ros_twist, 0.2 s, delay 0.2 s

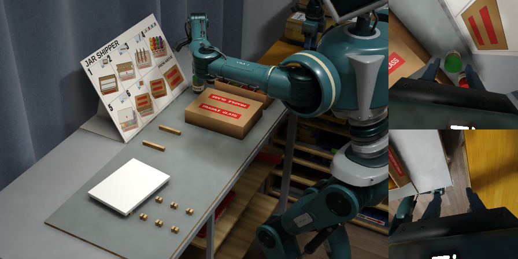R 383 -290 125, 0 0 -100, 26 -96 0, 60. L 588 101 80, 0 -1 -100, 87 -49 0, 60. Base. Camera -711 1377 1120, 59 -57 -58, -70 -72 0

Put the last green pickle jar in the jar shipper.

right_twist: {linear: {x: 0.000, y: 0.000, z: 0.000}, angular: {x: 0.00, y: 0.00, z: 0.00}}
right_gripper: {position: 0.060}
left_twist: {linear: {x: -0.002, y: 0.002, z: -0.004}, angular: {x: 0.00, y: 0.00, z: 0.00}}
left_gripper: {position: 0.060}
cmd_vel: {linear: {x: 0.000, y: 0.000}, angular: {z: 0.00}}
